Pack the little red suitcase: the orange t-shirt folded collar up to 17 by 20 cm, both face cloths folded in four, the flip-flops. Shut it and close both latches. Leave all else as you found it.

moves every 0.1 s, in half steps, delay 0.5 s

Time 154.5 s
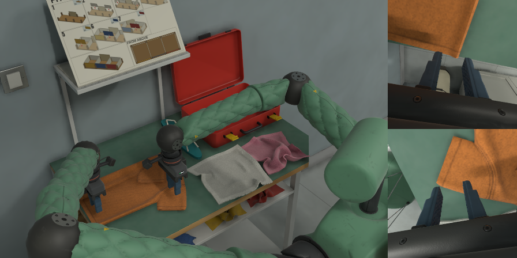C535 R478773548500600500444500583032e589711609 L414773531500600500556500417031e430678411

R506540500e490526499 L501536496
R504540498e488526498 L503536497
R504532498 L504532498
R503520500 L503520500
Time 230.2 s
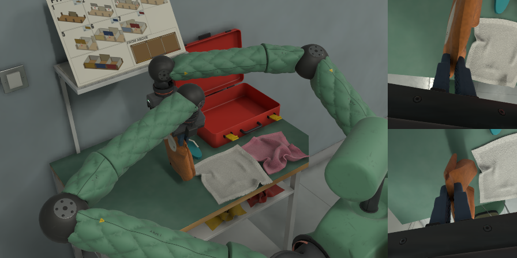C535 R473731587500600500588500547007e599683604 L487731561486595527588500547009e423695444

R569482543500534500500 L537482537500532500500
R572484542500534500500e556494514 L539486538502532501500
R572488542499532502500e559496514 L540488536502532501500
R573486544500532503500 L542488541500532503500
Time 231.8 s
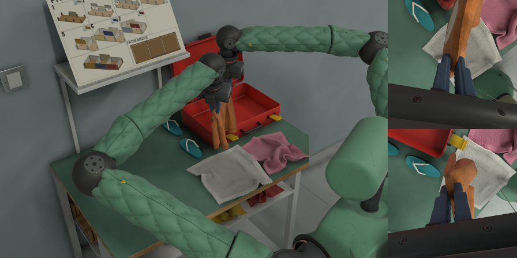C535 R529722623495600501592505462007e657678613 L517722596508595530592505462008e436693483

R562494563505522504500e541512498 L543496576505522504500
R559492566505524504500 L542496577506524505500
R555496565505524504500 L539496578506522505500
R549496563505522504500 L535494577505522504500
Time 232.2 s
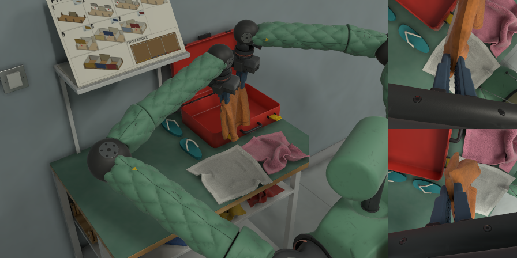C535 R541722633493600504585508448007e668680613 L525722609510595530585508448008e442693493

R543496560505522504500 L528496576505522504500e557516566
R538494561505524504500 L523496578505522504500e559514563
R532496558506520505500 L516496574507518504500e557514559
R522498558506514505500 L509498573507514504500
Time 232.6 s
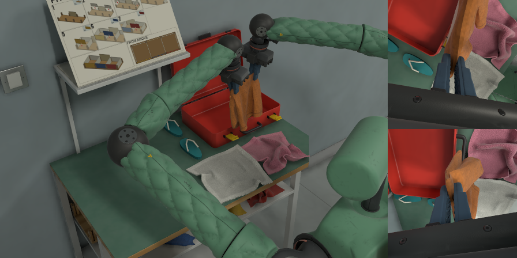C535 R554722648491599508575512435007e680682612 L534722626511594531575512434008e452694507

R512498563507510504500 L502498575509508505500
R504500569507506504500 L497500578508506506500
R498504577507504504500e467510514 L491502582508504506500e565516553
R491504582508506506500e457510516 L487504583509504505500e568518553
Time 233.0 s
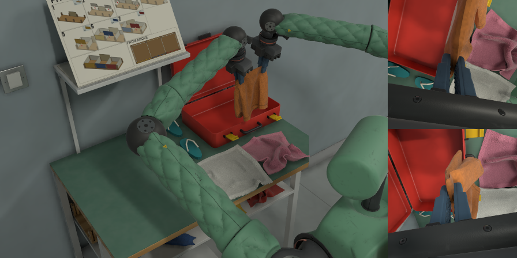C535 R563722661489599512563516424007e687684612 L540721643514594531563516424008e464695520

R483502585509506505500e448512519 L482506587509504505500e573522554
R480506583509506505500e441518520 L477506583509504505500e574526555
R477506567507504504500e442516519 L480504567507502504500e568524547
R483502548e450516515 L482502545506502502500e556522537
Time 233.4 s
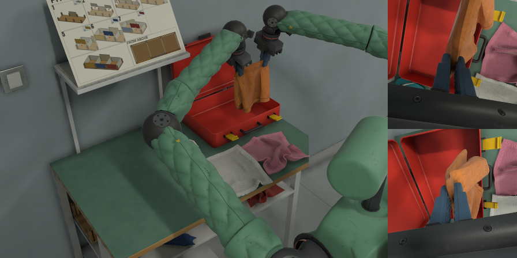C535 R566723677487598518558522421007e686687613 L541722661512593535557522421008e477697531

R489496522503502503500e464512511 L489496519
R496494505 L495494503
hold
hold
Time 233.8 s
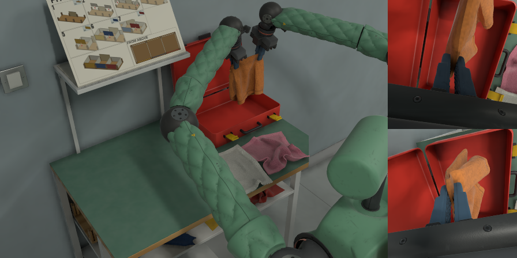C535 R562725693485596522554527420007e680687615 L538724677511592539554527420008e486699538

R500498497
hold
R498498496 L498498496
R494496495 L494496495
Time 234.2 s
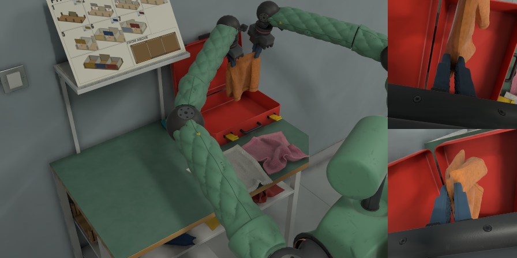C535 R560725698484596524553529420007e675688616 L536725682511591540553529420008e491700541

L494496495
hold
hold
hold
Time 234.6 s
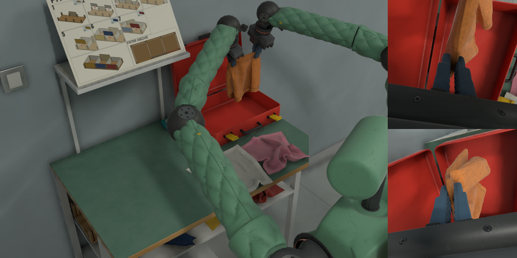C535 R560725698484596524553529420007e675688616 L536725682511591540553529420008e491700541

hold
hold
hold
hold
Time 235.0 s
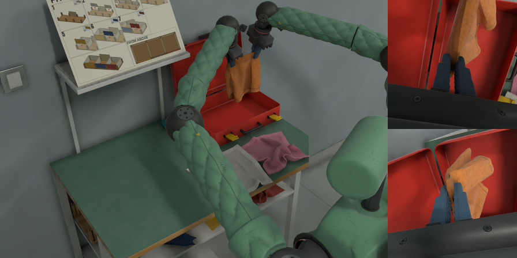C535 R560725698484596524553529420007e675688616 L535725682511591540553529420008e491700541

hold
hold
hold
hold
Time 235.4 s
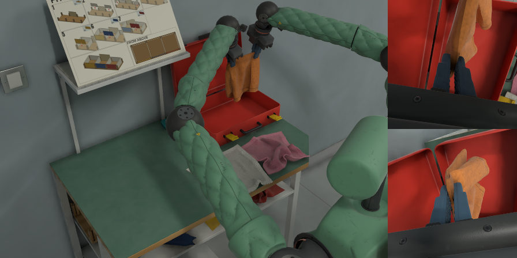C535 R560725698484596524553529420007e675688616 L535725682511591540553529420008e491700541

hold
hold
hold
hold
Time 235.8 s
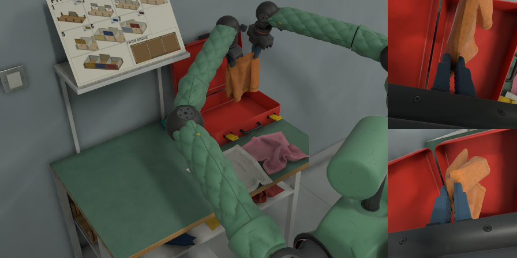C535 R560725698484596524553529420007e675688616 L535725682511591540553529420008e491700541

hold
hold
hold
hold
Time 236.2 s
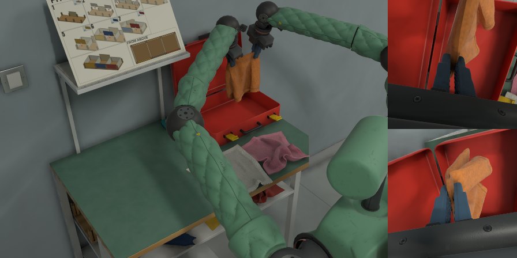C535 R560725698484596524553529420007e675688616 L535725682511591540553529420008e491700541

hold
hold
hold
hold
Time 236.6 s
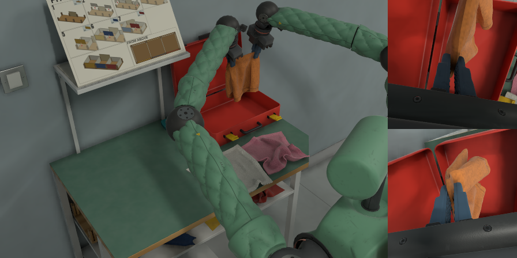C535 R560725698484596524553529420007e675688616 L535725682511591540553529420008e491700541

R494498508502500501500 L494498508502500501500
R486502522505500504500 L486502522505500504500
R477508536507500504500 L479508537506500505500
R474514543509500505500 L474514543508500506500
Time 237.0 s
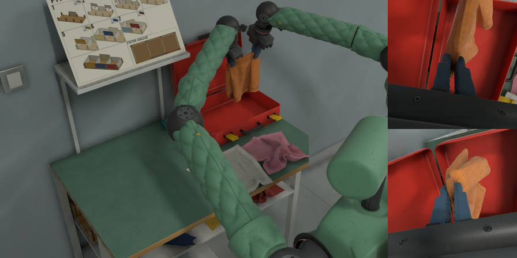C535 R560725698484596524553529420007e675688616 L535725682511591540553529420008e491700541

R471518544509500505500 L474520540509500505500
R476522540509502505500 L475524536509500505500
R477526530509500505500 L477526530507500504500
R481532526506500505500 L481532526507500504500
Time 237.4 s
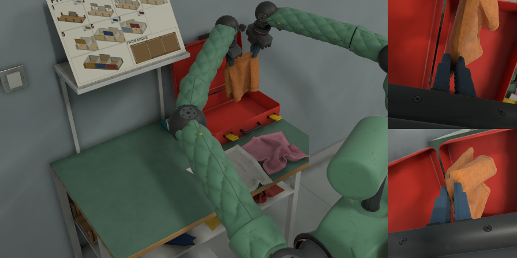C535 R557726703482595526553532421007e672689617 L533726687509590542552532421008e494702543

R485540521505500504500 L482542521e540536524
R486548520 L486550517503500503500
R492546509 L492546506
R502538494 L502538491
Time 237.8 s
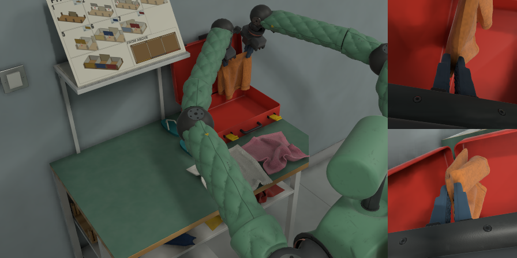C535 R552732712479593531552538423007e666693619 L528732696506588547551537423008e500706547

R516526472498500499500 L515526470498500499500
R528518455497500497500e520510501 L527520452497500497500
R532518446497500497500 L532518446497500497500
R530522449497500497500 L530522449495500496500e481516494
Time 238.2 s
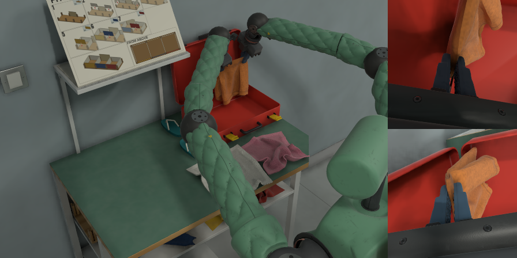C535 R549742716478592533551540424007e663698621 L525742700505587549551540424008e501711548

R529526454496502499500 L529526454495500496500
R528528458494502498500 L528528458495500496500
R526528460 L526530457494500498500
R526530457495500496500 L525530455494500498500
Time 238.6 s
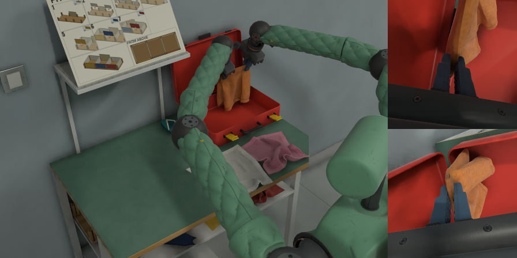C535 R553747710479593531552538423007e669698620 L529747694505588548551539423008e494713546

R525530458 L525530458
R524532460494500498500 L522532461497500497500
R523536464494500498500 L522536461495500496500e494524500
R521538466495500496500 L523540464495500496500
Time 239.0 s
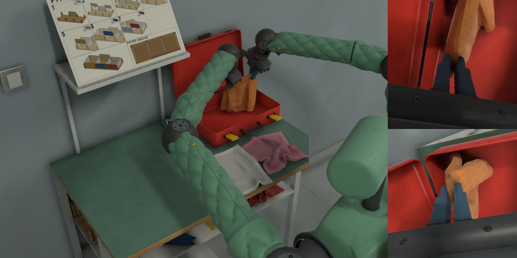C535 R560754700481594529552535422007e680700619 L535754684507589544552535422008e485714541

R521542466497500497500e509518502 L520540467495500496500
R518542466497500497500 L520542467495500496500
R519544469495500496500 L517542467495502496500
R516544472494500498500 L516546472494502498500
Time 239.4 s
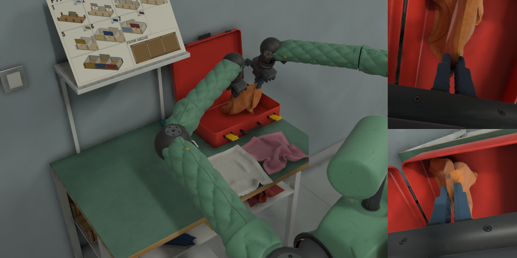C535 R565761693482595525553531421007e687703618 L540762676509590542553531421008e480717539

R515546476494500498500 L512548476494500498500
R514548478493500496500 L514546478495500496500e505532507
R510538482 L510538482495500496500
R506526487497502497500 L506528487495500496500
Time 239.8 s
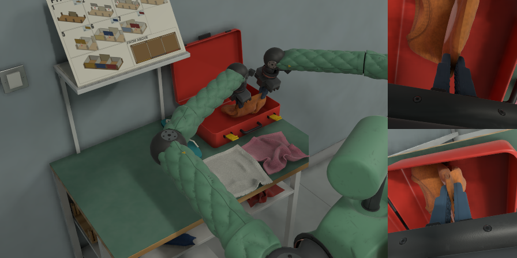C535 R569771686485596523554528420007e691705617 L545771670511591539554528420008e476721537

R504512493 L502514491
R501502496498500499500 L500502494
hold
R500496497
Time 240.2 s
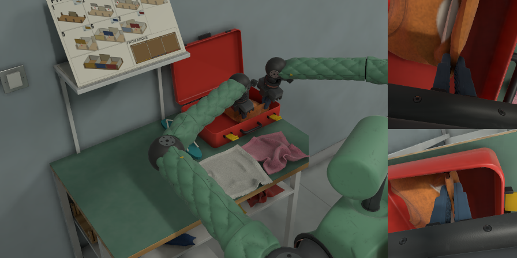C535 R572781682486597519554523419007e693709618 L547781666513592536554524419008e475725537

hold
hold
hold
R500494497
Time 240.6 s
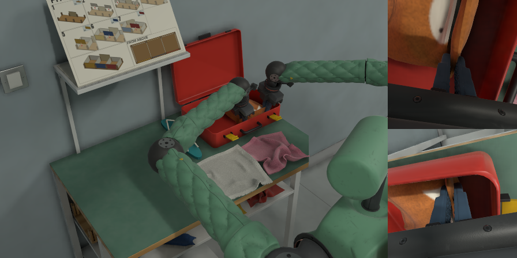C535 R572783682487598518554522419007e693710618 L548783665514593535554522419008e475727537

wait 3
R500496497500500500507 L500496497500500500505
R501496496500500500520 L501496496500500500519
hold
R501494496 L501494496
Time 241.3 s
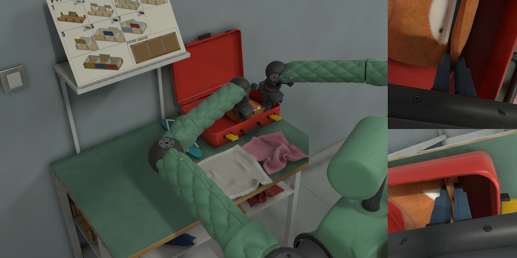C535 R572783682487598518554522419007e693710618 L548783665514593535554522419008e475727537

hold
hold
hold
hold
hold
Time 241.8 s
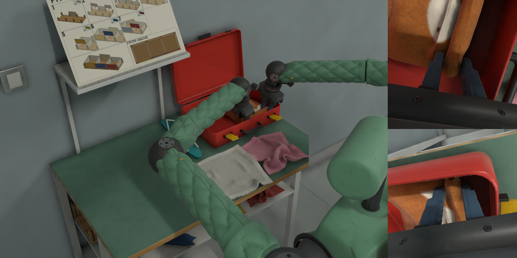C535 R572783681487598518554522419027e693710618 L548783665514593535554522419027e475727537

hold
hold
L501496496
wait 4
R502486494 L500486494
R504474493 L502474491
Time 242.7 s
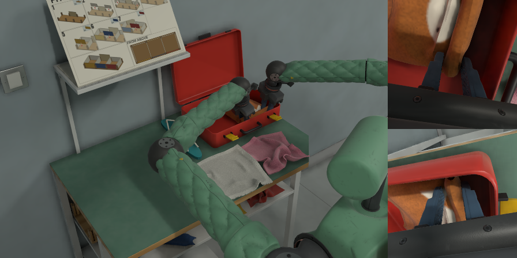C535 R572783681487598518554522419027e693710618 L548783665514593535554522419027e475727537

R505460488e493486499 L505458488
R506450487498500499500 L508450488
R506444487497500497500 L506446487497500497500
R504446485494500495500 L504448485494500495500
R502448486494500495500 L503448484491500495500e513486506
R500448484494500495500 L502448486493500496500
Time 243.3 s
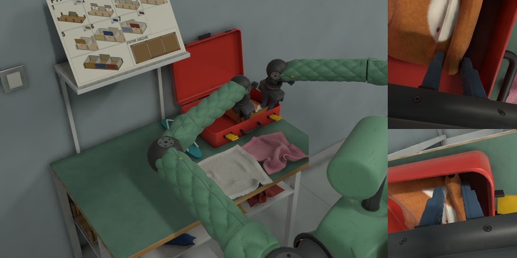C535 R573779680487598518554522419027e695708617 L549779664514593535554522419027e474725536

R502456486494500495500 L503456487495500496500
R501466490 L501468490495500496500
R500482494 L498482493
R500492497498500499500
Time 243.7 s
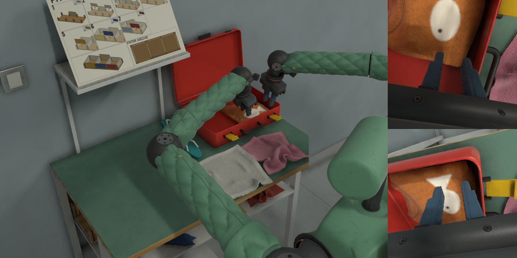C535 R574768678490598514555518418027e695703616 L550768662516594531555518418027e474720536

L501496496
hold
hold
L500496497
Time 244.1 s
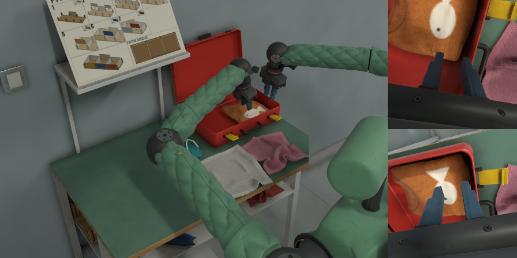C535 R574762676492599512555514418027e694701615 L550762660518594528555514418027e475717535

R498494493500496500500 L499494489500496500500
R495490488498490499500 L496490471497490500500
R488484477497480497500 L490484447493480499500
R482478466497472495500 L488480424489470501500e474478475
R477476459497466495503 L486480412487466500503e469470468
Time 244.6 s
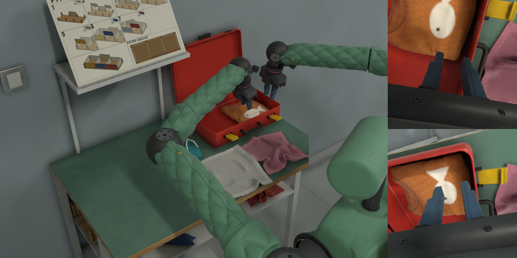C535 R574762676492599511555513418027e693701616 L550761660518594528555514418027e474717535

R472476455495464493500 L490480407487464500500
R469482456495464493504 L488484409484464500500
R468486454495464493500e457492511 L490486410484464500500
R465488452495466493500 L488490412484464500500
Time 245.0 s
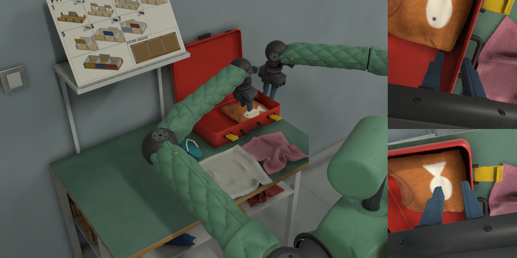C535 R572760673493599508566511425027e692700616 L548759651515595526566510425027e469713531

R462488449495466493500 L490490410486464501500
R460492448495464493500 L491492411487464500500
R457494445495462496500 L494496414490462499500e476484469
R454498443498462499500 L493500413490462499500e478486471
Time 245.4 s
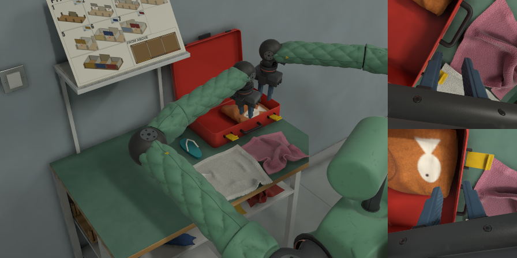C535 R567756665496600504581506442031e689699616 L546757634509597521581505441030e463708524

R448500440500464500500 L497500411492464501500e478488471
R441500437500464500500 L497502411493464499500e476492469
R436502433500462500500 L497504411493462499500e476490467
R435506429500462500500 L496506412493462499500
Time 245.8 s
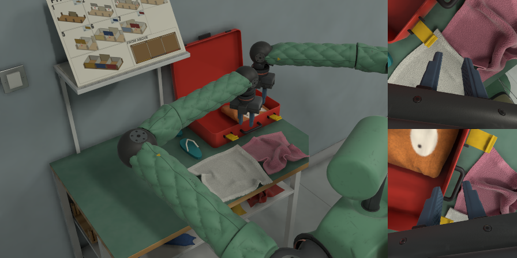C535 R559755655500600500593500465031e682697618 L545755616505599514593500464030e457703517

R433508430500462500500e430502509 L497506416492462501500
R433508430500462500500 L497506426492462501500
R433508430500462500500 L494508432493462499500
R438514434500464500500 L492516441494464500500
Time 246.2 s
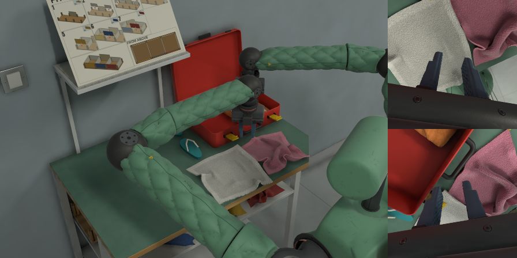C535 R546756641500600500600500494031e671695619 L544756596501600509600499494030e450697506

R438526437499464502500 L491526448496464499500
R440538438499466502500e427522506 L492538457496464499500e485514484
R440550438500466500500e425524505 L492552459497466497500e485520487
R446552443500470500500 L493552468497470497500
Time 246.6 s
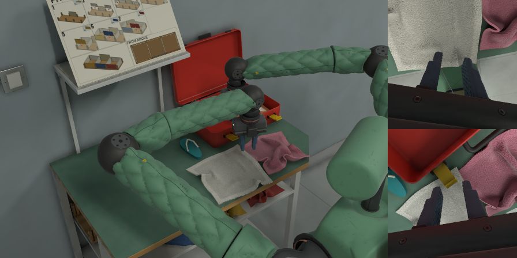C535 R534758628501600500598499518031e662694620 L543758583499600505598500518030e447694501

R458542457500476500500 L494542476497478497500
R475528471500484500500 L496528486497484500500
L500512494
R501498496
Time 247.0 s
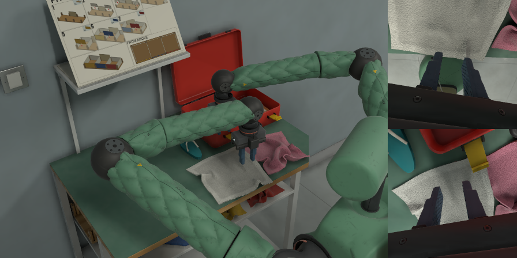C535 R521764616500600500591500542031e649697621 L541765573499600502590500543030e443695496

hold
R501498498 L501496498
hold
hold
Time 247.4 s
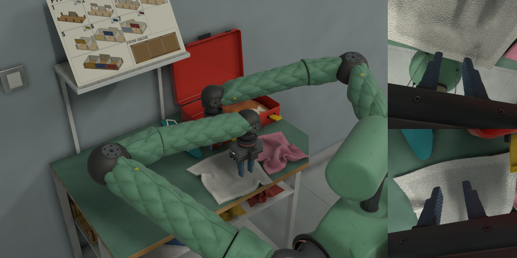C535 R514773608501600500583499556031e638700621 L540774569500600500583500556030e441698494

R502498501
hold
R501498498 L501498498
hold
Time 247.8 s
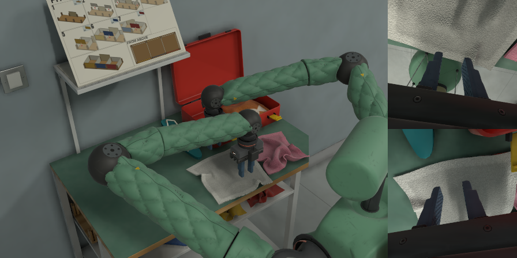C535 R514773608501600500583499556031e638700621 L540774569500600500583500556030e441698494

hold
R501508498500502500503 L502508494500502500503
R503520500500502500504 L503522490500502500505
R504538501500502500500 L504538485500502500500
R503548503502504501500 L504548485500504500500
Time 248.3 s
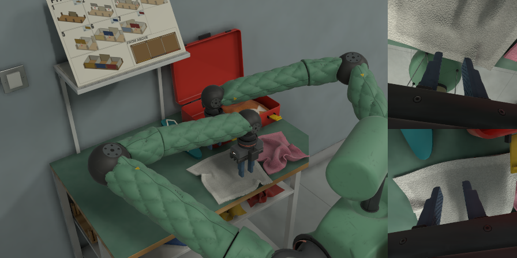C535 R514773608501600500583499556031e638701621 L540774569500600500583500556030e441698495

R502554501 L505554488
R501550498500504500500e488528505 L504550493501504498500e497532510
R501540498 L501538496
R501528498 L501528496
